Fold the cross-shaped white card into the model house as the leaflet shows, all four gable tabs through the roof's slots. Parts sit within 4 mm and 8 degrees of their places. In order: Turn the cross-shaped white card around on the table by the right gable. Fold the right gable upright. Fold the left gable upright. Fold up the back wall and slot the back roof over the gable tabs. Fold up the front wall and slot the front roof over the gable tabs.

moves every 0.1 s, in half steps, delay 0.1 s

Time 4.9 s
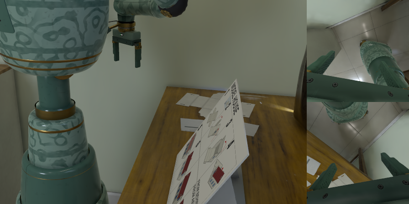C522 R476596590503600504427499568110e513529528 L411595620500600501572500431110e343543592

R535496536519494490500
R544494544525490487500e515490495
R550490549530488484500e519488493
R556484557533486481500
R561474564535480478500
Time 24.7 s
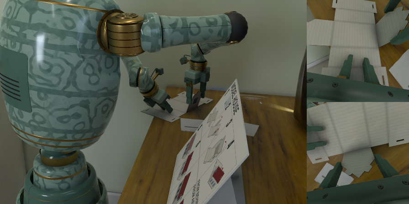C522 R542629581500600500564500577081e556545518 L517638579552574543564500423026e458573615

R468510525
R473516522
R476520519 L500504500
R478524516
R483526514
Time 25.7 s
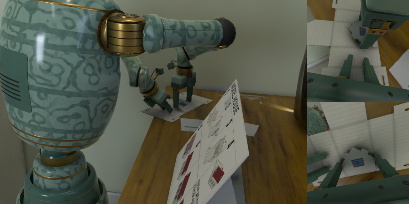C522 R532639590500600500564500577081e551553528 L517638579552574543564500423026e458573615

hold
R498502499
hold
hold
L500506500
hold
L500504500
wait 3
R498500499500500500510
R498494499500500500509 L500506500
R500488497
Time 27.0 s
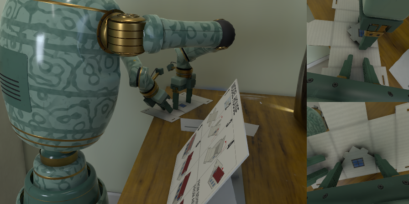C522 R531640590500600500564500577090e551553528 L517638579552574543564500423026e458573615

L500504500
hold
hold
R500498500 L500506500
hold
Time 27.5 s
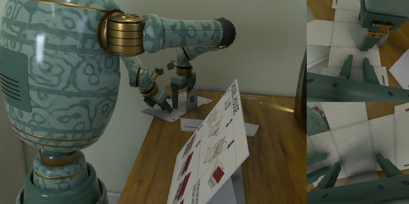C522 R532638590500600500564500577089e552552528 L517638579552574543564500423026e458573615

hold
hold
hold
L500504500
R501502498
hold
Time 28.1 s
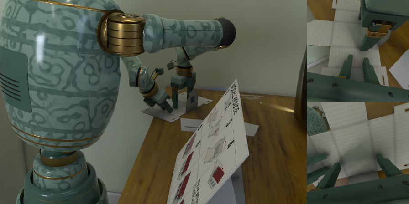C522 R532638590500600500564500577089e552552528 L517638579552574543564500423026e458573615

L500506500
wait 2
R493492508 L500504500
R481482516
R462476531
R448478545500500500505 L500506500
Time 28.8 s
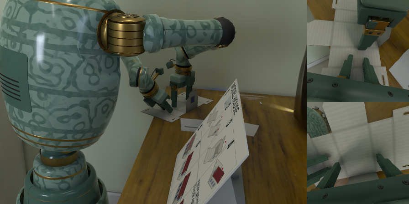C522 R529636592500600500564500577089e550551531 L517638579552574543564500423026e458573615

R436488556
R429498560
R432508557
R438516550
R456518536502500501500
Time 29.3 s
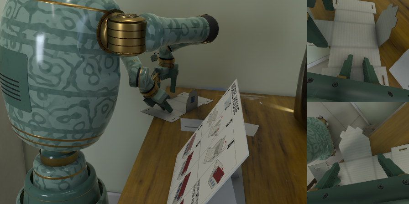C522 R511635607500600499564500577094e537553548 L517638579552574543564500423026e458573615

R473516522 L500504500
R489510509
R497502503
hold
L500506500
R500500500
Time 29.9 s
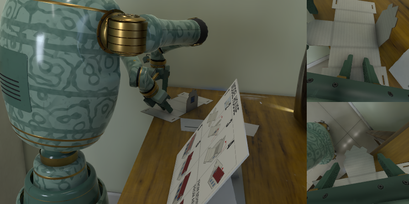C522 R506638611500600500564500577094e534555550 L517638579552574543564500423026e458573615

R500508500
R500516500500498500500
R500516497
R500514497500498500500
hold
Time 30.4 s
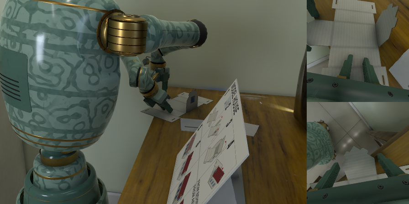C522 R506641611500600500563500578094e533558550 L517638579552574543564500423026e458573615

R500502500 L500504500
hold
R500500500500500500482 L500506500
hold
hold
hold
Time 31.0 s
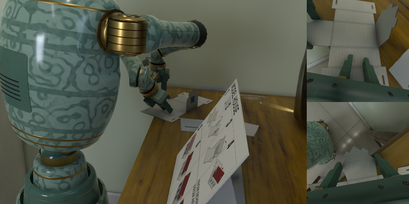C522 R506641611500600500563500578080e533558551 L517638579552574543564500423026e458573615

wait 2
R500498500
R500492500
R501482498 L500504500
R503476497
R507474495
R509472492
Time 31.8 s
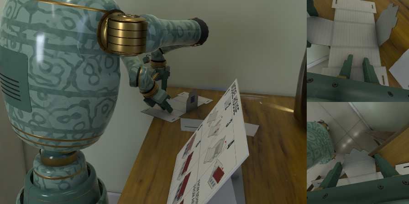C522 R507637611500600501563499578081e535555550 L517638579552574543564500423026e458573615

R512472489
R515472486
R521474481
R526480480 L498506499
R529486475
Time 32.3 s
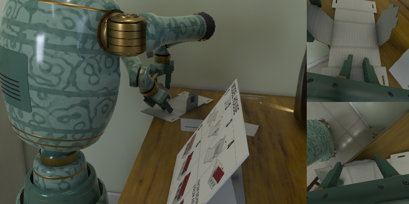C522 R512630607500600501563500578081e540550545 L517638579552574543564500423026e458573615

R534490474
R534498474
R532506475
R529512475
R527518478
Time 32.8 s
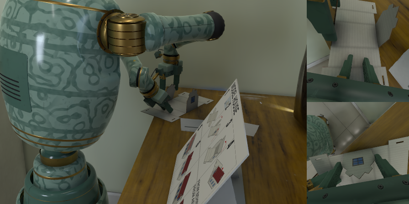C522 R520630600500600500563500578081e546548538 L517638579552574543564500423026e458573615

R524522481
R519524485
R515524489
R509524492
R507522495
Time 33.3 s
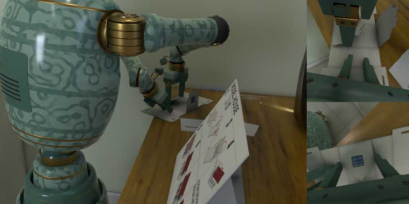C522 R525637596500600500563500578081e548552534 L517638579552574543564500423026e458573615

R505520497
R503514497
hold
R500502500
hold
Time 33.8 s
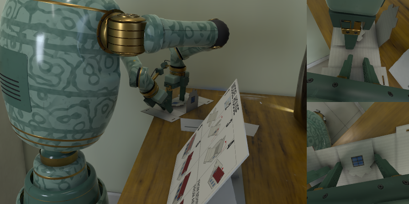C522 R525639596500600500563500578080e548554534 L517638579552574543564500423026e458573615

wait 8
R500498500500500500510
R499492502500500500509
R499488502
hold
hold
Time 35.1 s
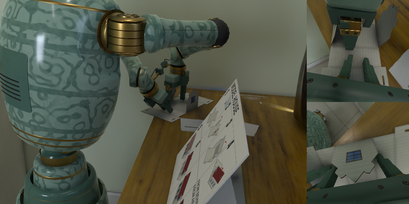C522 R525638596500600500563500578089e548553534 L517638579552574543564500423026e458573615

hold
hold
hold
hold
R500486500
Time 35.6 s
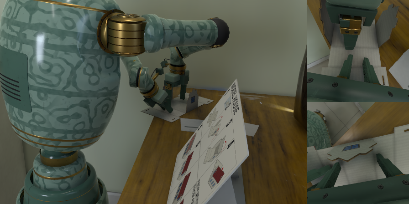C522 R525638596500600500563500578089e548553534 L517638579552574543564500423026e458573615

R500468500
R498446499
R501428498
R501418498
R500420500
